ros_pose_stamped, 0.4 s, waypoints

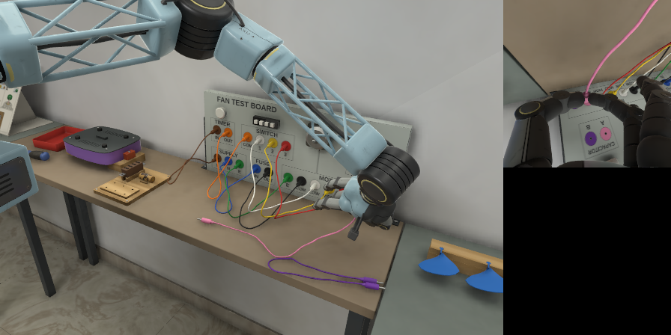R 637 -592 89, 65 15 -75, 11 95 29, 4, tips 0 -16 158, 30 94 176, 0 12 162, -30 94 176. Camera -171 -590 601, 84 29 -45, 34 -94 2
pose: {position: {x: 0.6373, y: -0.5919, z: 0.0890}, orientation: {x: 0.102, y: 0.929, z: 0.118, w: 0.335}}
gripper: {position: 0.0044}
thumb: {thumb_x: 0.0000, thumb_y: -0.0162, thumb_z: 0.1580}
index: {index_x: 0.0303, index_y: 0.0945, index_z: 0.1759}
middle: {middle_x: 0.0000, middle_y: 0.0115, middle_z: 0.1618}
ring: {ring_x: -0.0303, ring_y: 0.0942, ring_z: 0.1764}

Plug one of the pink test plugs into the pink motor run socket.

pose: {position: {x: 0.7009, y: -0.5790, z: 0.0647}, orientation: {x: 0.111, y: 0.925, z: 0.142, w: 0.335}}
gripper: {position: 0.0000}
thumb: {thumb_x: 0.0000, thumb_y: 0.0037, thumb_z: 0.1444}
index: {index_x: 0.0303, index_y: 0.0945, index_z: 0.1758}
middle: {middle_x: 0.0000, middle_y: -0.0202, middle_z: 0.1378}
ring: {ring_x: -0.0303, ring_y: 0.0948, ring_z: 0.1766}
